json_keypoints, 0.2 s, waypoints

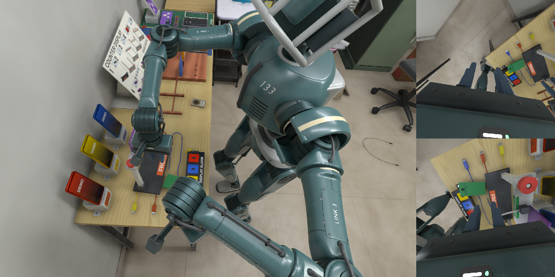R 447 66 203, -1 0 -100, 93 -36 -1, 23. L 392 325 294, -1 2 -100, 37 -93 -2, 42. Base. Camera 409 456 906, -18 -51 -84, -97 24 6
{"right": {"points": [447.7, 66.6, 323.5, 426.3, 74.0, 203.6, 466.9, 58.6, 203.3]}, "left": {"points": [393.4, 322.9, 414.1, 403.1, 296.2, 293.5, 380.3, 353.6, 294.7]}, "base": [0.0, 0.0, 0.000]}

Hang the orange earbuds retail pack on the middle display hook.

{"right": {"points": [441.7, 47.5, 383.7, 421.2, 56.6, 263.9, 460.5, 38.1, 263.6]}, "left": {"points": [393.6, 322.2, 415.1, 403.4, 295.4, 294.5, 380.6, 352.8, 295.7]}, "base": [0.4, 0.3, 0.000]}
